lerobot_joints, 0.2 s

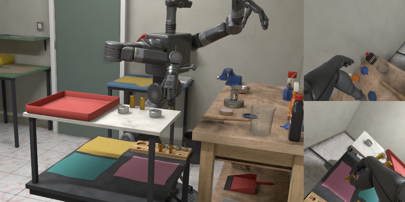R joints 58 96 -64 135 -127 96 -71, 298 -470 317, 0 0 -100, 36 -93 0, 4, tips 15 36 124, 24 56 126, 6 54 125, -10 43 56, -22 42 51. L joints 114 2 -56 62 61 -112 50, 504 -11 680, 0 0 -100, -100 0 0, 96, tips 15 12 123, 21 -106 124, 4 -106 125, -13 -107 122, -28 -104 102. Torso joints 392. Base. Camera 1168 -1948 767, -54 81 -25, 83 56 3
{"right_j1.pos": 58.1, "right_j2.pos": 95.6, "right_j3.pos": -64.3, "right_j4.pos": 134.5, "right_j5.pos": -127.3, "right_j6.pos": 96.1, "right_j7.pos": -71.0, "right_grip.pos": 4, "right_thumb_x.pos": 15.2, "right_thumb_y.pos": 36.0, "right_thumb_z.pos": 123.8, "right_index_x.pos": 23.8, "right_index_y.pos": 55.9, "right_index_z.pos": 125.7, "right_middle_x.pos": 6.3, "right_middle_y.pos": 54.0, "right_middle_z.pos": 125.1, "right_ring_x.pos": -10.3, "right_ring_y.pos": 43.3, "right_ring_z.pos": 55.8, "right_little_x.pos": -22.0, "right_little_y.pos": 42.2, "right_little_z.pos": 50.6, "left_j1.pos": 114.0, "left_j2.pos": 1.5, "left_j3.pos": -55.9, "left_j4.pos": 61.6, "left_j5.pos": 60.8, "left_j6.pos": -111.9, "left_j7.pos": 50.3, "left_grip.pos": 100, "left_thumb_x.pos": 15.0, "left_thumb_y.pos": 12.0, "left_thumb_z.pos": 123.1, "left_index_x.pos": 21.1, "left_index_y.pos": -105.7, "left_index_z.pos": 124.2, "left_middle_x.pos": 4.0, "left_middle_y.pos": -106.2, "left_middle_z.pos": 125.3, "left_ring_x.pos": -12.5, "left_ring_y.pos": -106.9, "left_ring_z.pos": 121.5, "left_little_x.pos": -28.1, "left_little_y.pos": -104.4, "left_little_z.pos": 102.2, "t1.pos": 391.7, "forward.pos": 0.0, "left.pos": 0.0, "turn_left.pos": 0.0}

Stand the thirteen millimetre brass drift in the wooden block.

{"right_j1.pos": 52.5, "right_j2.pos": 93.0, "right_j3.pos": -69.3, "right_j4.pos": 134.1, "right_j5.pos": -134.7, "right_j6.pos": 92.0, "right_j7.pos": -64.8, "right_grip.pos": 0, "right_thumb_x.pos": 17.2, "right_thumb_y.pos": 48.0, "right_thumb_z.pos": 119.8, "right_index_x.pos": 21.7, "right_index_y.pos": 46.9, "right_index_z.pos": 122.7, "right_middle_x.pos": 6.3, "right_middle_y.pos": 49.0, "right_middle_z.pos": 123.1, "right_ring_x.pos": -10.8, "right_ring_y.pos": 43.7, "right_ring_z.pos": 55.4, "right_little_x.pos": -21.2, "right_little_y.pos": 41.4, "right_little_z.pos": 51.3, "left_j1.pos": 114.0, "left_j2.pos": 1.6, "left_j3.pos": -55.9, "left_j4.pos": 61.6, "left_j5.pos": 60.8, "left_j6.pos": -111.9, "left_j7.pos": 50.3, "left_grip.pos": 100, "left_thumb_x.pos": 15.0, "left_thumb_y.pos": 12.0, "left_thumb_z.pos": 123.1, "left_index_x.pos": 21.1, "left_index_y.pos": -105.7, "left_index_z.pos": 124.2, "left_middle_x.pos": 4.0, "left_middle_y.pos": -106.2, "left_middle_z.pos": 125.3, "left_ring_x.pos": -12.5, "left_ring_y.pos": -106.9, "left_ring_z.pos": 121.5, "left_little_x.pos": -28.1, "left_little_y.pos": -104.4, "left_little_z.pos": 102.2, "t1.pos": 391.7, "forward.pos": 0.1, "left.pos": -0.1, "turn_left.pos": 0.0}
